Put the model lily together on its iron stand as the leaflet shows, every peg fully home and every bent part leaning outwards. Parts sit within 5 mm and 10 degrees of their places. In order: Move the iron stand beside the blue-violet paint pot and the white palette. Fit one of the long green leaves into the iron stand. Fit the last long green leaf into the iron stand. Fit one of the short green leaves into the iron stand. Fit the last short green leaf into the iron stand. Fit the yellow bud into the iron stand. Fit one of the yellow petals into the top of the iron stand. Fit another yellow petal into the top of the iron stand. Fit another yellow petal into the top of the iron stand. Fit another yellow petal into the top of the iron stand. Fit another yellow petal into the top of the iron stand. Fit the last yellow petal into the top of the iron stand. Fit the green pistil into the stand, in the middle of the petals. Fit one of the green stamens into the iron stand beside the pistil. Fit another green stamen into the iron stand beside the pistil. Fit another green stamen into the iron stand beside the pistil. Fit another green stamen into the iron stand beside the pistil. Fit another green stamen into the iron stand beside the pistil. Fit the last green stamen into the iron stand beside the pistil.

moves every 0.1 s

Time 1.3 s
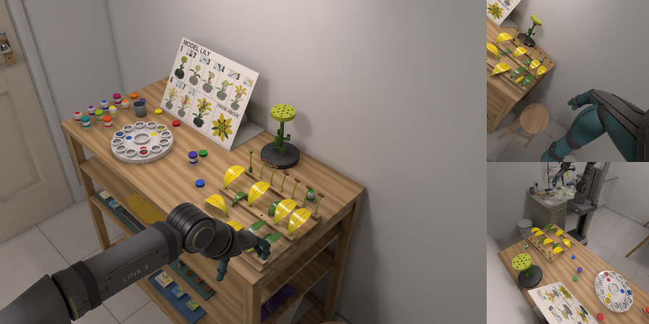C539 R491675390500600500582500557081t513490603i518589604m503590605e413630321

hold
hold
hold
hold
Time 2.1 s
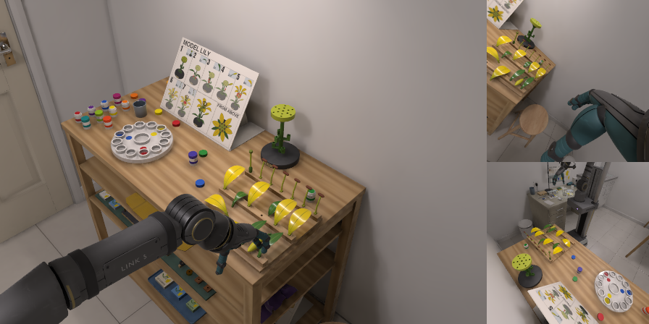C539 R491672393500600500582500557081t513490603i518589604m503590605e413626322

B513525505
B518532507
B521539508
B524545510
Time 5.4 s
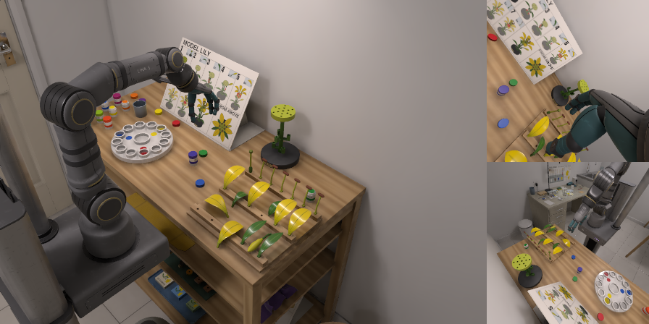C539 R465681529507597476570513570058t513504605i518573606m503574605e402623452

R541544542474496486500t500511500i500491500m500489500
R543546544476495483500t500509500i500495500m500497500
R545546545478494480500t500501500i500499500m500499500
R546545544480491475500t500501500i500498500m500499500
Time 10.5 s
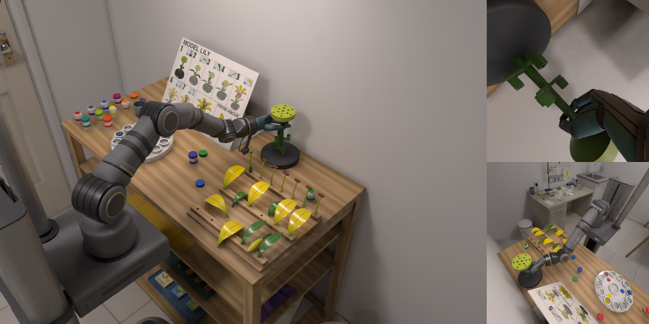C539 R532715564596500473527500596000t513538602i517544601m504537594e437667504

Rm499489487
Ri500487492m498489487
Rm498490487
Ri500488492m500490488
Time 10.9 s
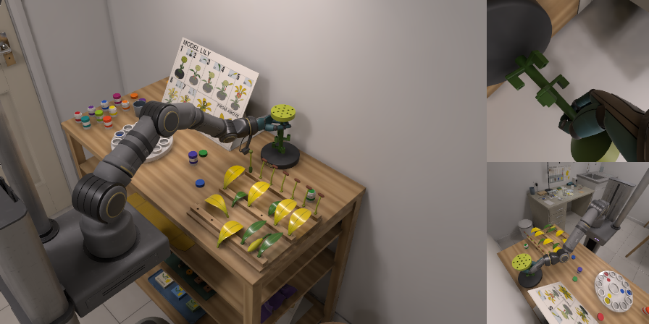C539 R532715564596500472528500596000t513537603i517543600m504532587e437667504

Ri500488492m502491490
Rm503491492
R497496500i499488492m503492494
R494486502500500499500m504493495
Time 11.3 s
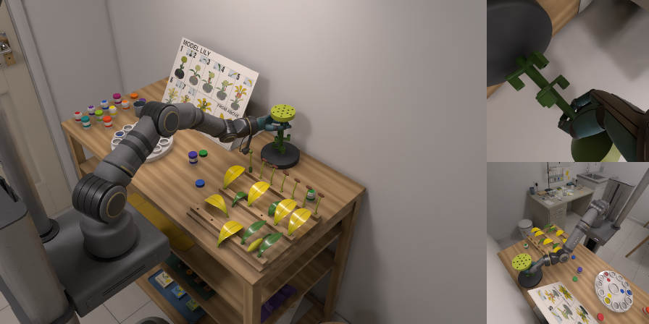C539 R532715564596500472528500596000t514537603i518542600m505530588e437667504

R491474504m502494495
R490462504i498488491m501496495
R491455503m499498496
R493453501m498500496
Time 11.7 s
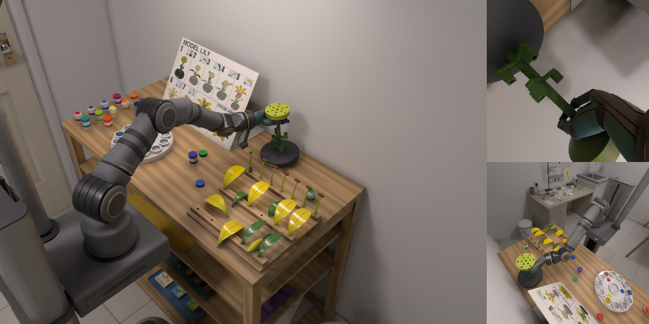C539 R530710566596500472528502596000t515536603i519542599m505530588e435663503

R496444499t502520489i498488491m498502497
R495443495t502520489m499502497
R494443492m500501499
R491446490502499501500t505517491m501498499
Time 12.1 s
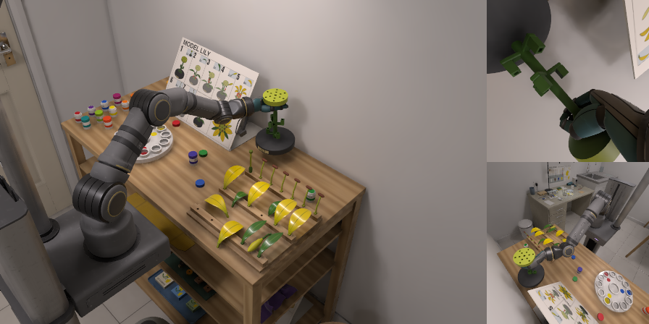C539 R529695566596498472528501596000t513539601i518543599m504534588e432655500

R486449489t505517491m501496500
R481454488m502494500
R478457487502499502500t505518490m502493500
R473461487502499502500
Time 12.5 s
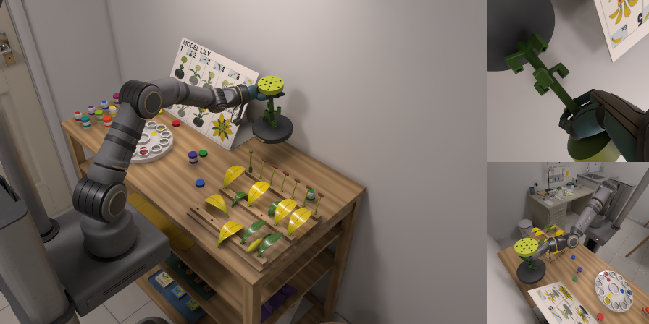C539 R524682563596497474526501597000t514538602i518543599m505531590e427645494

R469465486502498502500m501495497
R465471486t503519489m500497495
R462476486502498503500
R461482486502498503500
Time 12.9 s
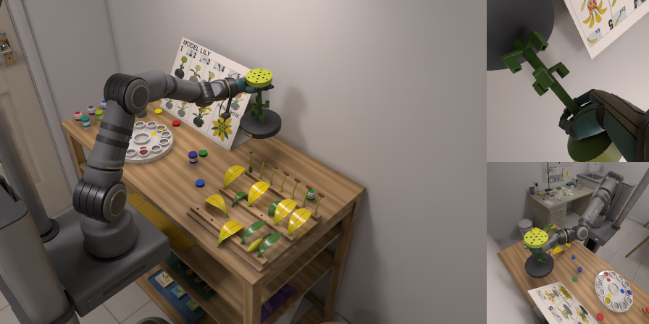C539 R514674560597496476524501597000t514538602i518543599m505530589e421637487

R460487486502498503500m500502499
R459491485502498503500m500504498
R458494486m500504498
R458495485501498503500m500503497
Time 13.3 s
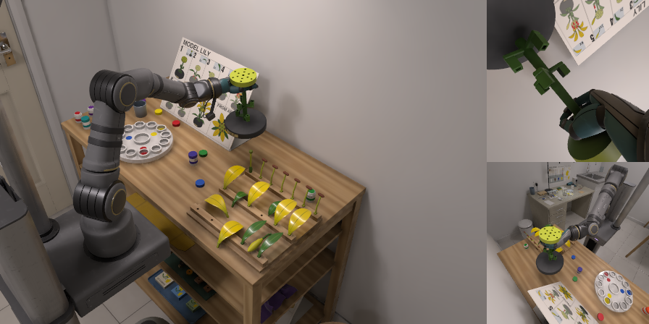C539 R501672556598497479521500598000t513539601i518543599m504533589e416631481

R458495485501498503500m499500497
R458495485m499498497
R458495485502498503500
R458496485
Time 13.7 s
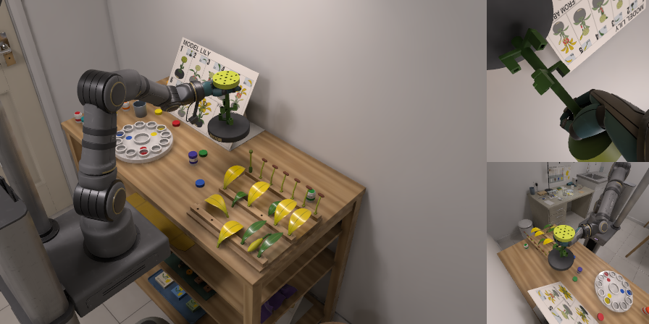C539 R488673553598497481519501598000t513540601i518543599m504534589e412628474

R459497486502498503500
R459499486
R459501486501499503500
R459502486501499503500
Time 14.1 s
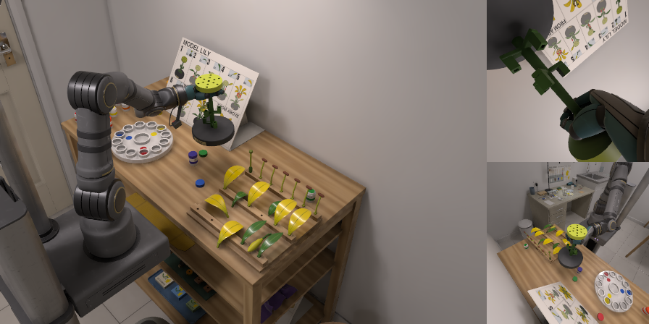C539 R475674549599497484516500599000t513540601i518543599m504534589e409626469

R460504485501499503500
R460506486501499503500
R461507486501499503500
R461509486501499503500
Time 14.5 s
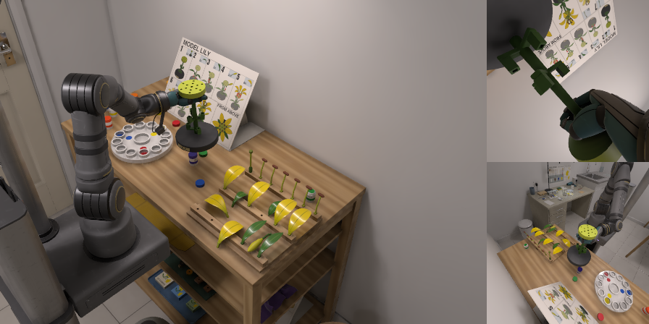C539 R463677546599496485515500599000t513540601i518543599m504534589e406625466

R461510487501498503500
R461511487
R462512487501498504500
R463514488
